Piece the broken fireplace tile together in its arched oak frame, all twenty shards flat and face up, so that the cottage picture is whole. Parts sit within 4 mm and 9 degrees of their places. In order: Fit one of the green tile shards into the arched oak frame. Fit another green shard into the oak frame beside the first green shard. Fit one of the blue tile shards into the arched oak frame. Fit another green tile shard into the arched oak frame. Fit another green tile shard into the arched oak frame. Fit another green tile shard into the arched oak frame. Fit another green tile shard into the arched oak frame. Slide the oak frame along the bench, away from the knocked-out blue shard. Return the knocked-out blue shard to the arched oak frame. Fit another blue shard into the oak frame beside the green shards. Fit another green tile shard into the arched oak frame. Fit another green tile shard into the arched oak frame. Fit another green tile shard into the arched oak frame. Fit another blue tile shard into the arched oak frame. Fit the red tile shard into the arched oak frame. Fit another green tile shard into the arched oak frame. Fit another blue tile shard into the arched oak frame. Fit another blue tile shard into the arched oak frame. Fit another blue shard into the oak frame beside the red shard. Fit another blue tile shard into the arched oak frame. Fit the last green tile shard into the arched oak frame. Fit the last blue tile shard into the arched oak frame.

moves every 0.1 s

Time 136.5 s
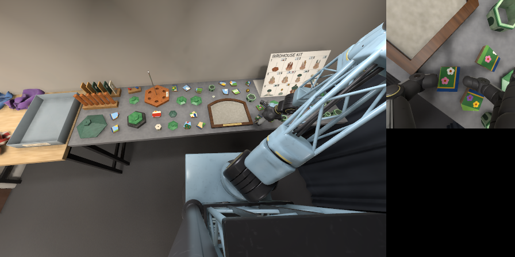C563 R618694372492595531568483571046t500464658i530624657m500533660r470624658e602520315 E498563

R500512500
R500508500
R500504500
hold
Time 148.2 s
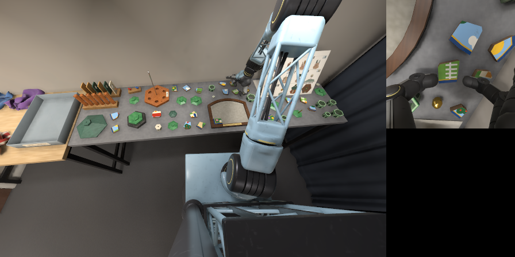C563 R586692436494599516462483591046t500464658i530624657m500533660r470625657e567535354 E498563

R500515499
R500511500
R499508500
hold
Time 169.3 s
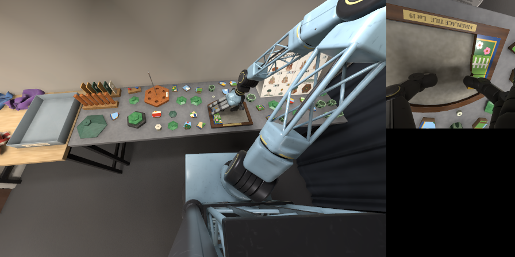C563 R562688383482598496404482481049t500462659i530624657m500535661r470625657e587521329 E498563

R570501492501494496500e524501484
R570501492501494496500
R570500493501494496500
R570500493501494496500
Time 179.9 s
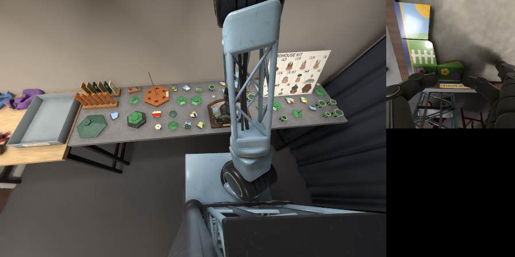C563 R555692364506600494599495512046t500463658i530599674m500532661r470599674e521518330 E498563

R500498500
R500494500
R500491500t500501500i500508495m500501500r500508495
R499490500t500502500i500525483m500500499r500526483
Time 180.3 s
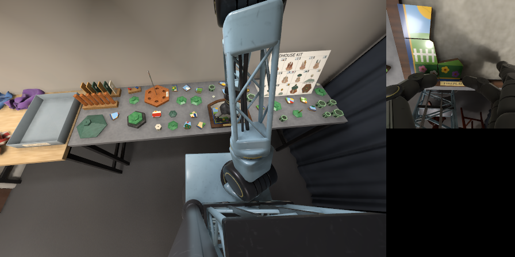C563 R555689364506600494599495512047t500463658i530604671m500533661r470604672e521517328 E498563

R495493499500504500500m500498499r500523484
R488497498501508501500t500503500i500511493m500494498r500510493
R472500496501517500500t500502500i500506495m500499500r500504496e479501490
R457500494502524500500t500501499i500501499m500498499r500504496e468501484
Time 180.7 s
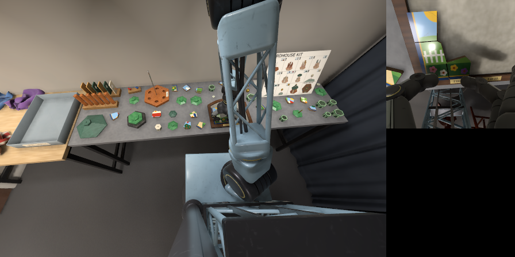C563 R547688363504600494600496495041t500465658i530623659m500530659r470619662e516516324 E498563

R448501493502526500500t500501500i500503498m500503501r500503497e463502480
R448501492503525500500r500503497e466502478
R450501493502524500500r500506494
R450500493502524500500
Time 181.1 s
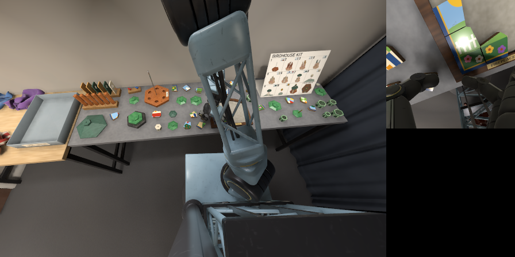C563 R526688360503600496591496459043t500466658i530624658m500532660r470618663e502517315 E498563

R453500494502524500500
R465500495502519500500
R479500497502513500500
R491500499501507500500
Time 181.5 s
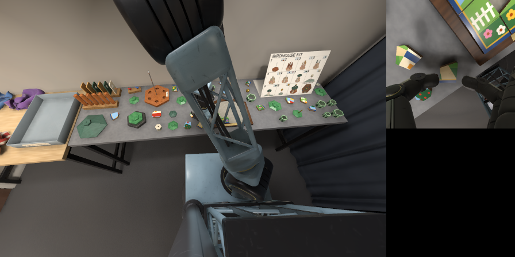C563 R514688359503600498578497438043t500466658i530624658m500532660r470619662e491519307 E498563

hold
hold
hold
hold
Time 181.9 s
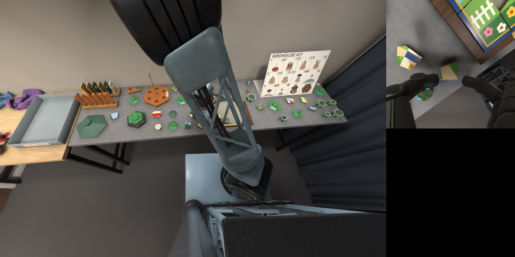C563 R513688359503600498578497437043t500466658i530624658m500532660r470619662e490519306 E498563

hold
R501507500
R501514501
R501518501
R501515501
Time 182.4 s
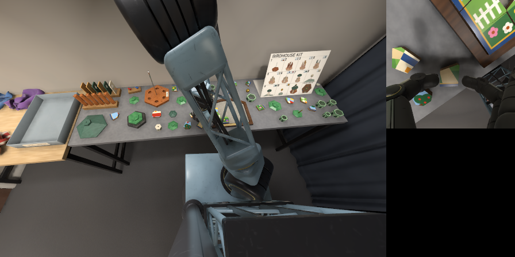C563 R513693359503600498578497437043t500466658i530624658m500532660r470619662e490521311 E498563

R501511500
R500507500
hold
hold
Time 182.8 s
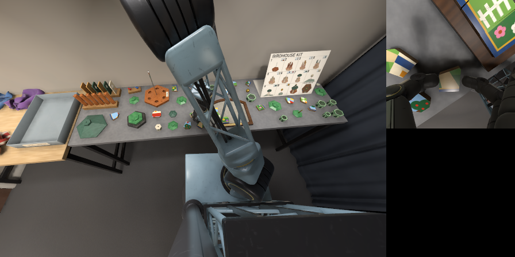C563 R513696359503600498578497437043t500466658i530624658m500532660r470619662e489523315 E498563

R500500500
Rt500505500m500496500
Rt500508500m500493500
Rt500511500m500490500
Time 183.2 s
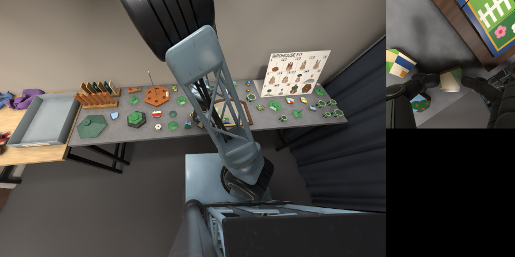C563 R513697359503600498578497437037t500469658i530624658m500529660r470619662e490523315 E498563

Rt500500499m500499500
Rt500500498i500499501m500496497r500504497
Rt500501498i500495504m500495497r500499500
R501499500t500503499i500492506m500494498r500496503
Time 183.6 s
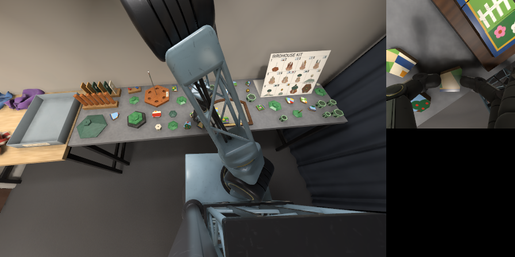C563 R513696359503600498578497437035t500470658i530622660m500527659r470620661e490523315 E498563

R500496500i500492506m500496499r500493505
R500493500i500492506m500496499r500492506
R500490500t500504499i500492505m500495499r500492505
R500488500i500492505r500492505
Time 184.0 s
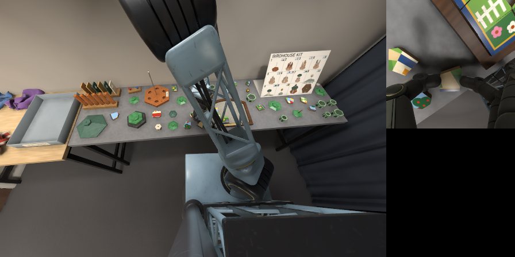C563 R513694359503600498578497437034t500470658i530611667m500527660r470611668e490522312 E498563

R501486500i500492505m500495498r500492505
R500489499i500492505m500494498r500492505
R500494500
hold
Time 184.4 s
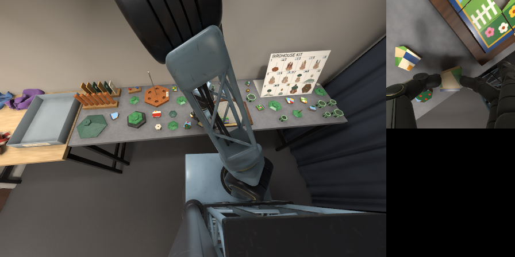C563 R513690359503600498578497437034t500470658i530602673m500527660r470602673e491519308 E498563

hold
hold
R501497500
R500494500
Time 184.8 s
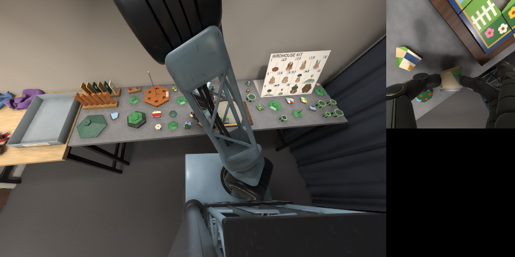C563 R514689359503600498578497437034t500470658i530601674m500527661r470601674e491519307 E498563

R500490500
R500489500500499500500
R504493501500497500500
R512498502500494500500
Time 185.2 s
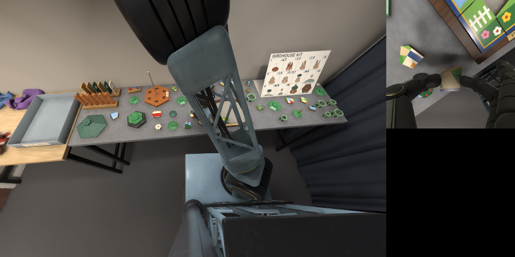C563 R514686359503600499580497440034t500470658i530601674m500527661r470601674e492517304 E498563

R527501505500488500500
R541501508500483500500e522498522
R548501510500482499500e522499524
R548502510500483499500e524500524
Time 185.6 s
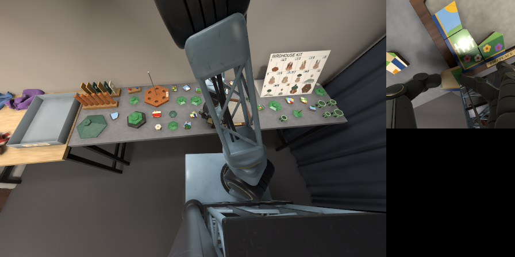C563 R531687362504600499591496459034t500470658i530601674m500527661r470601674e500516312 E498563

R547502509500483499500
R548501509500484499500e526501522
R547501509500484499500e517504521
R547501509500483499500e510508521
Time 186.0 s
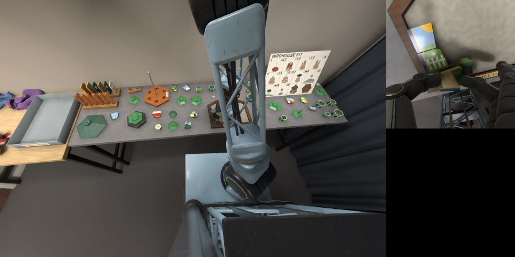C563 R550687366504600500598496482034t500470658i530601674m500527661r470601674e511517322 E498563

R548502509501482499500e508510522
R545501509501482499500e509509521
R531501506500486499500e509506515
R516500503500492499500e508502507
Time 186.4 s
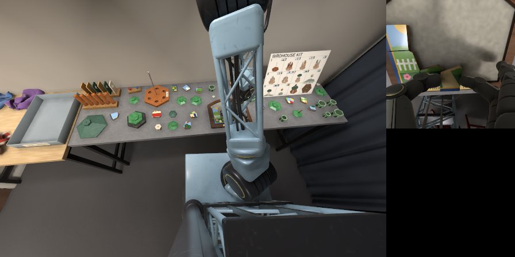C563 R566688369505600501600495504034t500470658i530601674m500527661r470601674e515520330 E498563

R506500501e504500502
Re501500500
R500500500
hold
R500501499i500499500m500495498
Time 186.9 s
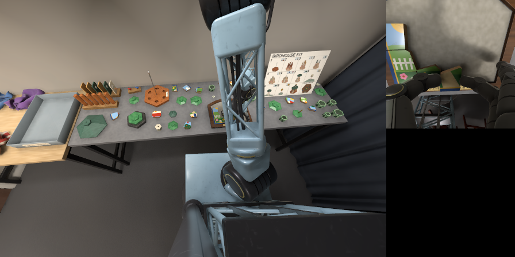C563 R567688370505600502600495505034t500470658i530601674m500527661r470601674e516520330 E498563

R500503499501500500500t500503499r500500499
R500505499i500502499m500496498r500502499
R501506499t500502499i500504498r500504498
R500506500i500505497r500505497
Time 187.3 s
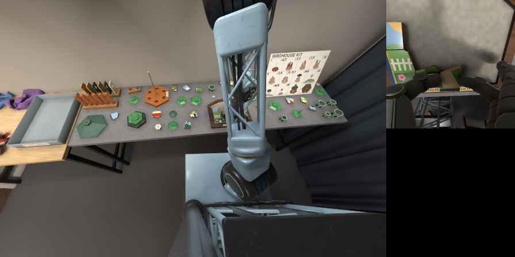C563 R567690369505600503600494505034t500470658i530602673m500527660r470603673e518520332 E498563

R500505500i500505497r500504497
R500503500i500504497r500504497
R500503500i500504498
R500503500r500503499
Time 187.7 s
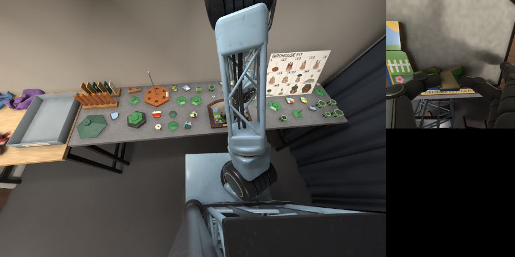C563 R567691369505600503600495505034t500470658i530607670m500527660r470607670e519521333 E498563

R499502499i500502499r500502499
R498500498i500501499
Rr500501499
hold
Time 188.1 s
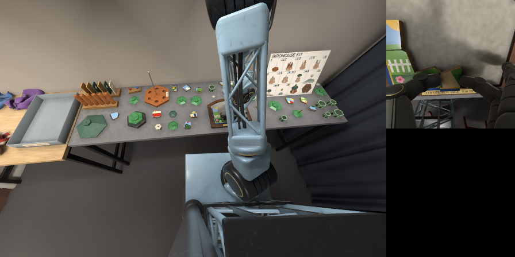C563 R566692369505600503600495505034t500470658i530609669m500527660r470609669e519521333 E498563

hold
Rt500501499m500498499
Rt500501500m500499500
Rt500499500m500501500r500499500
hold
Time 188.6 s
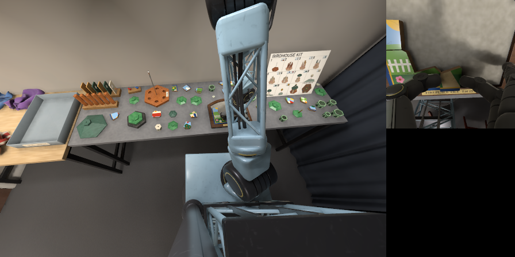C563 R566692369505600503600495505034t500470658i530609668m500527661r470610668e519521333 E498563

Rt500498500m500502500
Rt500497500i500505497m500503500r500505497
Ri500510493r500510493
Ri500511492r500511492
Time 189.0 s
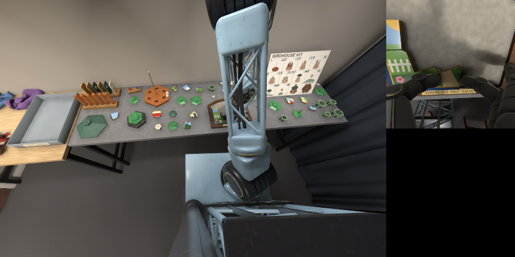C563 R566692369505600503600495505039t500468658i530614665m500530661r470613665e519521333 E498563

Ri500509493r500509494
R500497500i500506495r500506496
R500493500r500504497
R500490500i500502498
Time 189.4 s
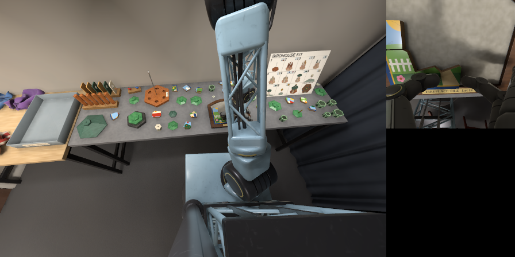C563 R566690369505600503600495505040t500467658i530623658m500531661r470624658e519520332 E498563

R501490500500501500500t500499500m500501500r500501499
R505494502501504499500i500501499
R513498506501510499500r500501499
R528501513502520498500t500499500r500502498e492514517
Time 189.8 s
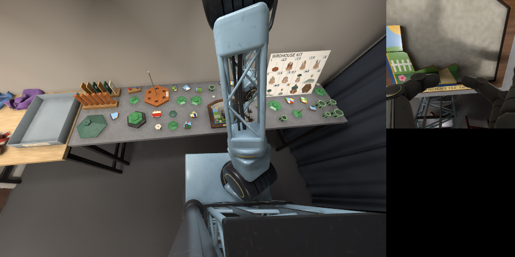C563 R568688370506600504600494499042t500467658i530624657m500531661r470623659e517520331 E498563

R542502519502528497500e489523528
R552501524502533496500e490530535
R558501527502534495500e492535540
R561501528501535495500
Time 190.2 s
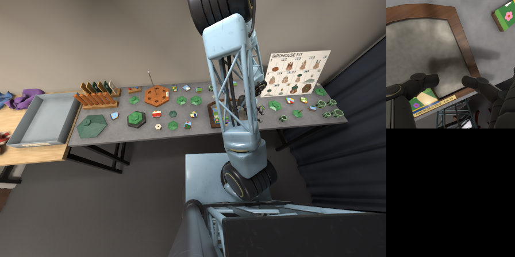C563 R588688379512599502589490456042t500466658i530624657m500532661r470623659e514531344 E498563

R560501527501534495500
R559501527500534495500
R557501526500533495500
R553502525500532495500e506553540
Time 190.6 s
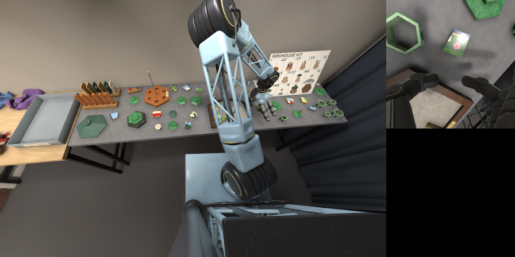C563 R613689390517598494557485419042t500466658i530624657m500532661r470623659e514551363 E498563

R546501521499530495500
R531501514499522496500
R516500508500512498500
R506500502501505499500
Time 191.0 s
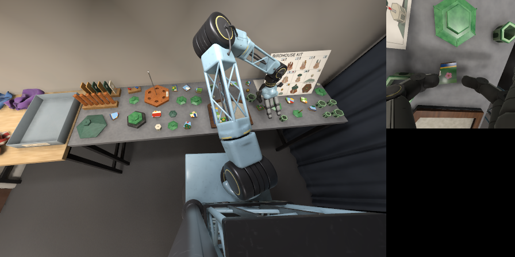C563 R626689396519597487527482406042t500466658i530624657m500532661r470623659e517566373 E498563

hold
hold
hold
R501507499
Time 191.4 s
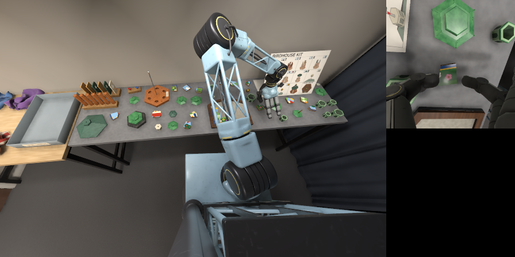C563 R627689396519597487526482405042t500466658i530624657m500532661r470623659e517566373 E498563

R501514499
R501517499
R500514499
R500511499
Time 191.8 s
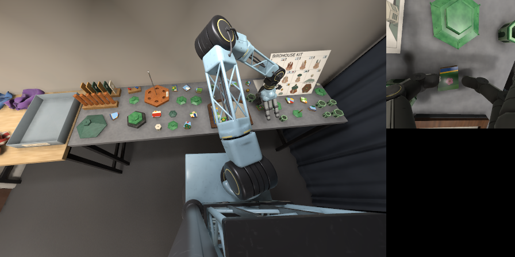C563 R627695396519597487526482405042t500466658i530624657m500532661r470623659e519569375 E498563

R500508500
hold
hold
hold
Rt500505500m500496499r500502498
